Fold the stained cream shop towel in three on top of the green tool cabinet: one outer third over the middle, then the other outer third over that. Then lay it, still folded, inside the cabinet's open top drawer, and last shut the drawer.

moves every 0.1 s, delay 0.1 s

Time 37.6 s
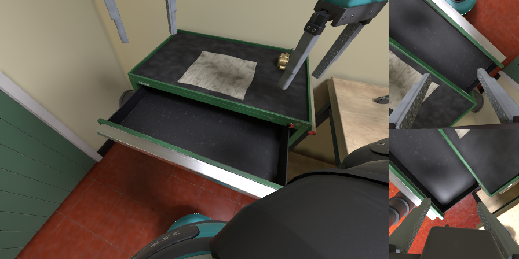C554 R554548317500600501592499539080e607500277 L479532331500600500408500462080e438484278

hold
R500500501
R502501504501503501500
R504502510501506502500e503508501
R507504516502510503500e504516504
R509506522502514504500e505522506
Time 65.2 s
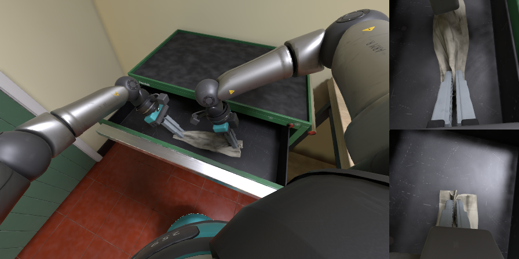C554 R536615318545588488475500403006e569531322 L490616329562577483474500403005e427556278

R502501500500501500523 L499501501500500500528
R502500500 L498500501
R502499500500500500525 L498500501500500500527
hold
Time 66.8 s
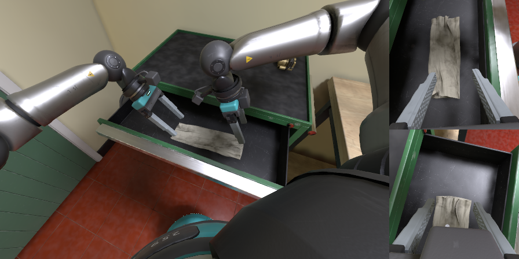C554 R537589318541591489474500403067e579518317 L488593322561578485475501403053e413546273

R498475500501500506500 L494494453501500501473
R499479500502500506500 L494500450502500501500
R499479501502500507500 L494501450502500501476
R498480501501500507500 L494505453501500501500
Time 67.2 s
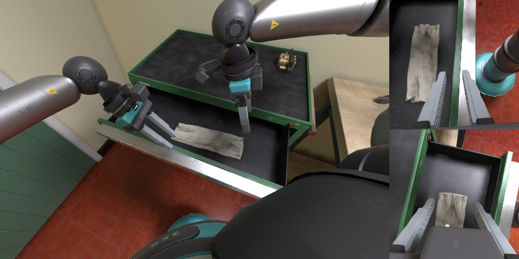C554 R537578318532594492475500403067e585515313 L485590302560579488476504403018e400546259

R498481501501500506500 L495511459501500501486
R499485500501500504500 L497522475
R500490500501500503500 L500531491500500500500
R500495501 L501528500
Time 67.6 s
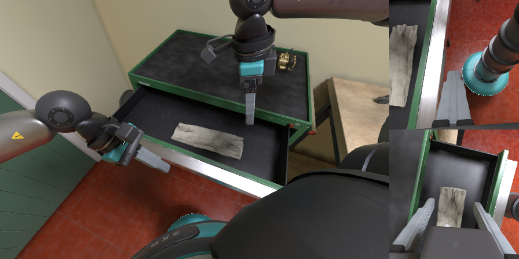C554 R537570318525597494475500403067e589513310 L483597287559580490476505403000e397549250

R499497501 L500517501
R499498500 L499508500
hold
hold
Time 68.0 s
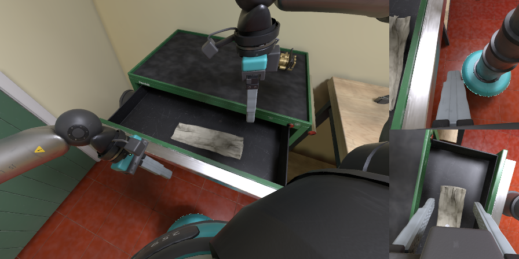C554 R536569318524597494475500403067e589513310 L483604287559580489476505403000e397551249

hold
hold
R501506500500501499495
R503514501499501497479
R505526503498501494500
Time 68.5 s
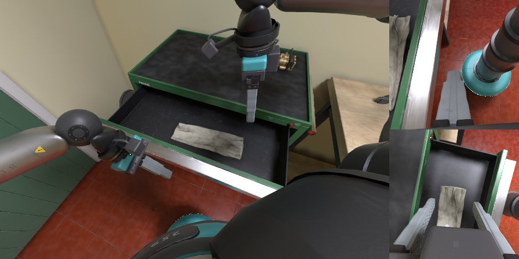C554 R537571318525597493474500403058e588514310 L483604287559580489476505403000e397551249

R507537505498501491473
R508546506497501489500e482510515
R508549506497502488482e478513517
R507546505498501491500
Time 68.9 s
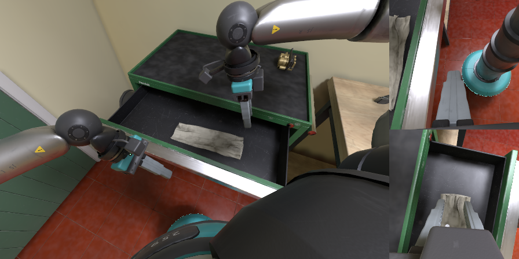C554 R539588320538592489472499404024e580519316 L483604287559580489476505403000e397551249

R505542504499500494500
R504539503500500497500
R501536503
R501530502
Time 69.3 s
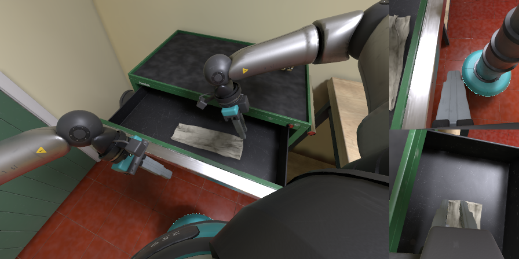C554 R541607322545588486471500404019e575528320 L483605287559580489476505403000e397552249

R501522501
R500515500
R500511500500500500500
R500506500
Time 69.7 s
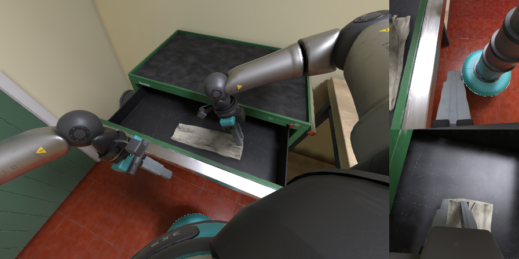C554 R541616322545588486471500404019e573531320 L483605287559580489476505403000e397552249

hold
hold
R500501499500500500505
R499501498500500500514
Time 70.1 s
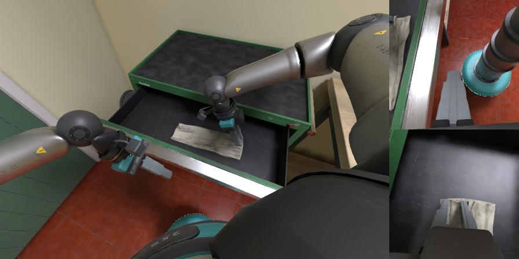C554 R541617322545588486471500404021e573531320 L483605287559580489476505403000e397552249

R499501496
R499501494500500500513
R499501494
R498501494500500500509
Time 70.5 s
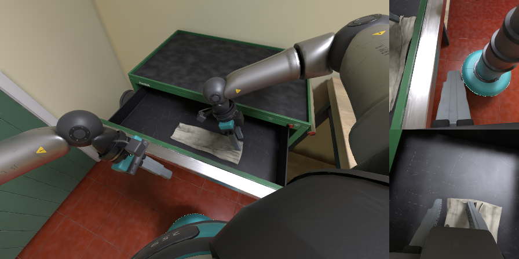C554 R541617321545588486471500404043e573532320 L483605287559580489476505403000e397552249

R498501495
R499500495
R499494497
R499486498e502492500
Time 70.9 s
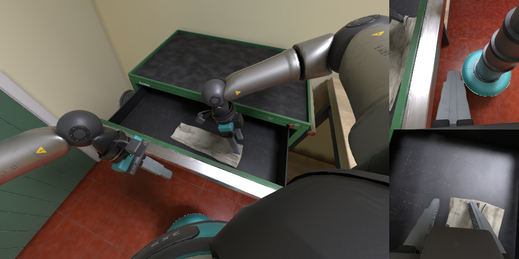C554 R540616319545588486471500404051e573532320 L483605287559580489476505403000e397552249

R499475499e506484499
R499465499500500502500 L500500500
R497457500501500505500
R496452500502499507500
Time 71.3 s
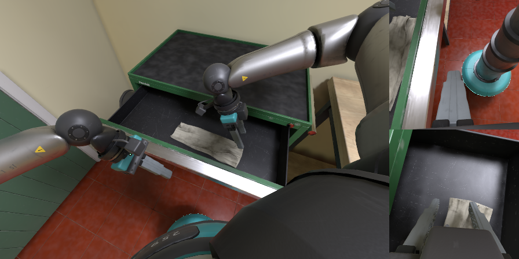C554 R540601318542590487471500404051e578524318 L483604288559580489476505403000e397551249

R494449500502499509500
R494448500502499510500
R494451500502499509500
R495456500502499508500
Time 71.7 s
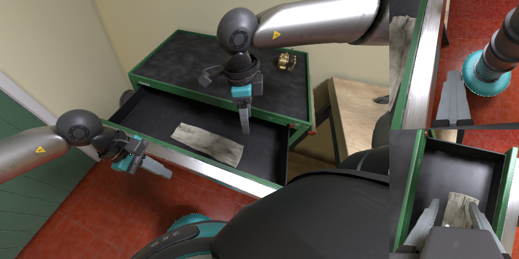C554 R537579318529595492473500404051e586516312 L483604288559580489476505403000e397551249

R496468500501499506500
R498481500501499503500
R499492500
R499498500500500500500
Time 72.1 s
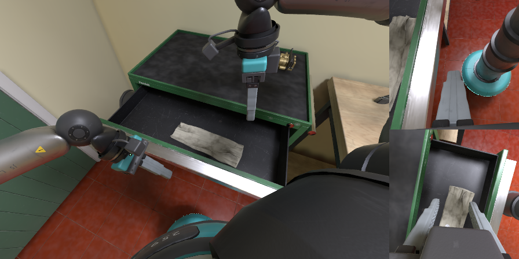C554 R536569318524597494475500403051e589514309 L483604287559580489476505403000e397551249

R500500500
hold
L501500501
L503500506
L505500512e505498512
